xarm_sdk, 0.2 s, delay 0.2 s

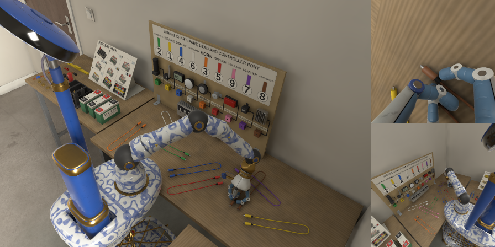R 355 -382 8, -49 -3 -87, 87 2 -49, 29, tips 0 29 102, 17 10 132, -17 9 133. Base. Camera -415 -755 1236, 56 50 -66, 67 -74 1
arm.set_servo_cartesian([355.2, -382.4, 7.7, -150.7, 0.6, 92.0])
arm.set_gripper_position(172)
arm.move_thumb(0.0, 28.6, 101.7)
arm.move_index(16.6, 9.8, 132.3)
arm.move_middle(-16.9, 9.4, 132.7)
base.move(0.0, 0.0, 0.0)

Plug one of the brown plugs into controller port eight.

arm.set_servo_cartesian([355.2, -382.4, 6.4, -150.7, 0.6, 91.9])
arm.move_thumb(0.0, 28.6, 101.9)
arm.move_index(16.9, 9.7, 132.1)
arm.move_middle(-16.9, 9.9, 132.1)
